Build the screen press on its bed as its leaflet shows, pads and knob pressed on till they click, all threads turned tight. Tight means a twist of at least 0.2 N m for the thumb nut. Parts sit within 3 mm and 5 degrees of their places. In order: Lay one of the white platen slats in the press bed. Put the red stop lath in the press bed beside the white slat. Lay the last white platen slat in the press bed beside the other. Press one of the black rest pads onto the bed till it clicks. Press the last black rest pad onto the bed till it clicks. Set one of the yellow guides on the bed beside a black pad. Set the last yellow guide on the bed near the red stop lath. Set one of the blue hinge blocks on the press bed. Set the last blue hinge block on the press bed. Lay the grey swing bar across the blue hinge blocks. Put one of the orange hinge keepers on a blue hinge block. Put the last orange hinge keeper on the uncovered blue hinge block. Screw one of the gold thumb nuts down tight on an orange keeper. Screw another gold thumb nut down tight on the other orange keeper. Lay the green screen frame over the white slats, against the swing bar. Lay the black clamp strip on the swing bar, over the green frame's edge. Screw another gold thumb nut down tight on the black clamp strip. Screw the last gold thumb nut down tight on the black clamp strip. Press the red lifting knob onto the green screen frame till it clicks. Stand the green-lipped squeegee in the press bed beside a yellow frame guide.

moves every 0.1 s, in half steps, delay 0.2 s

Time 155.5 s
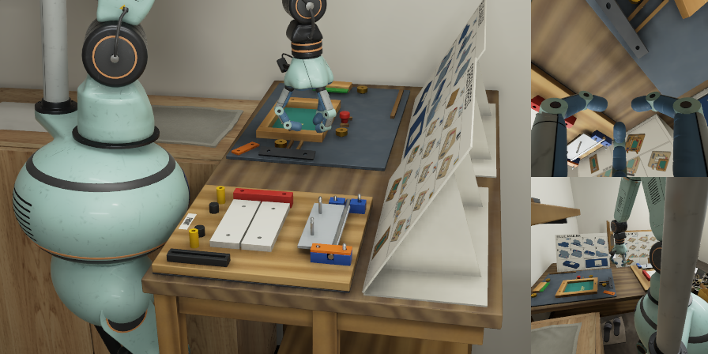C525 R518664664504600495600496496037t500473633i523513632m477513633e465530658

R414498586509560501500
R407500579508562503500
R408506567505558503500
R429526548505544503500
R455546529505528503500
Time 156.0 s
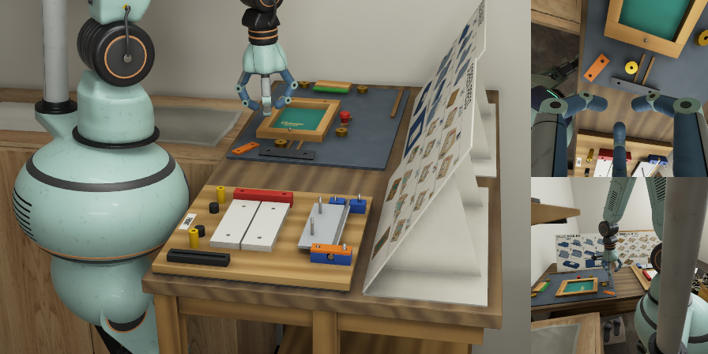C525 R494664686501600498583498444037t500473633i523513632m477513633e454527663

R478556514502514504500
R494554505
R499546502
R500536500
R500522500
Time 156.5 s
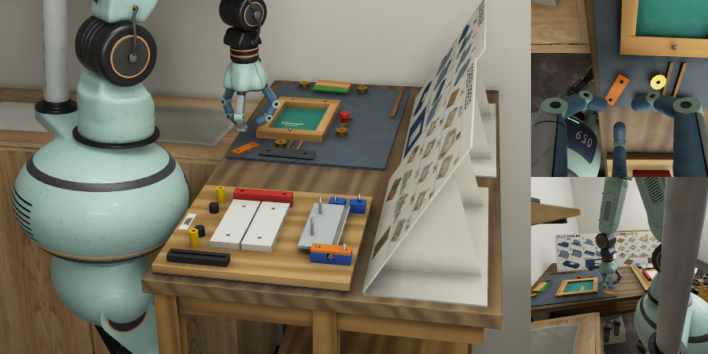C525 R488677690499600499574500433037t500473633i523513632m477513633e464532672

hold
hold
hold
R498510499501502498500
R498522499
R500528500
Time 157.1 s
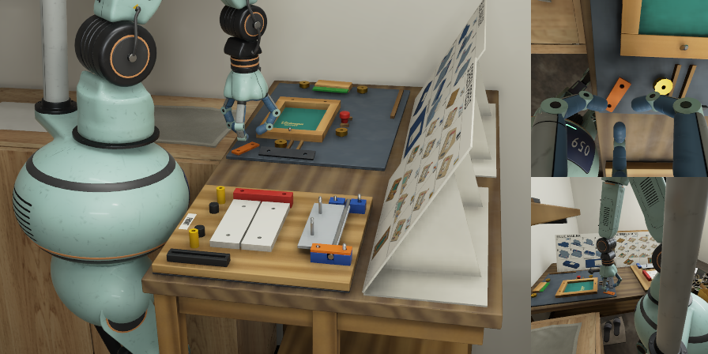C525 R488680690500600500574500433037t500473633i523513632m477513633e468534674

R500528500
R500528500
R500524500
R500514500
hold
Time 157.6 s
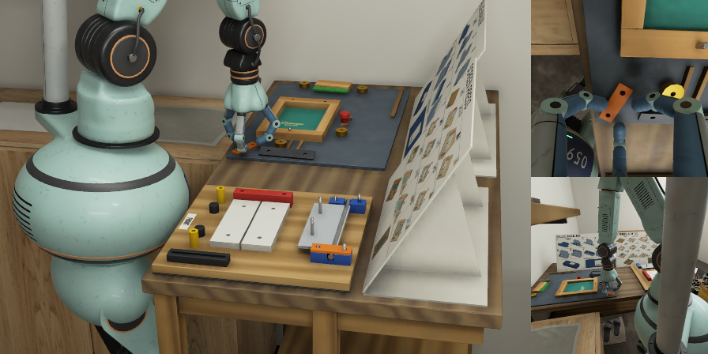C525 R488687690500600500574500433037t500473633i523513632m477513633e474540679

hold
Rt500505500i496498500m504498500
hold
Ri496498500m504498500
Rt500498500i496498500m504497500
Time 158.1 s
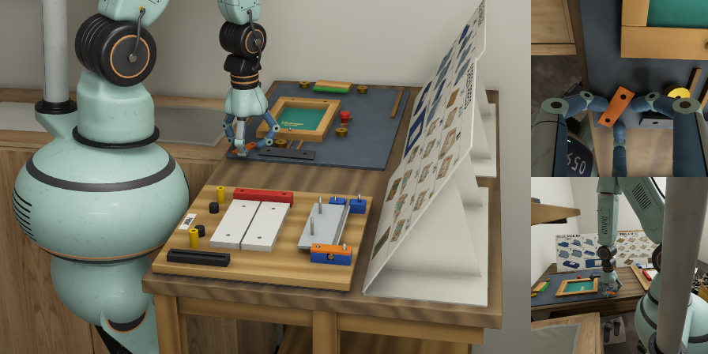C525 R488688690500600500574500433033t500476633i521512632m478513632e475540679

Rt500498500i496497500m504497500
R500502500i496497500m504497500
Ri496497500m504497500
Ri496497500m504497500
Ri496497500m504497500
